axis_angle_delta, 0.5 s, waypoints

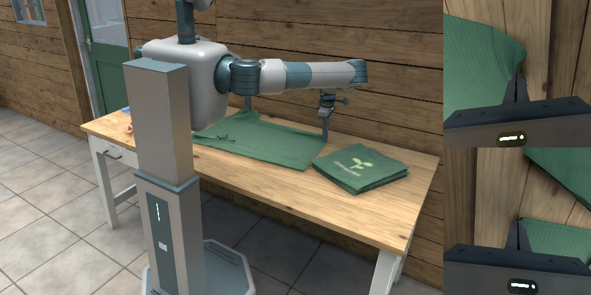R 711 -310 849, 13 0 -99, -99 -7 -13, 2. L 733 169 882, 14 1 -99, 99 7 14, 3. Base. Camera -888 -863 1648, 70 54 -47, 59 -80 -3

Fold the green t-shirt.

right position: -2.4 -0.2 1.8; rotation: 0.09 -1.00 -0.01 6.9; gripper: 0.0
left position: -4.3 -0.4 3.5; rotation: 0.03 -1.00 0.01 6.6; gripper: 0.0
base: 0.0 0.0 0.0
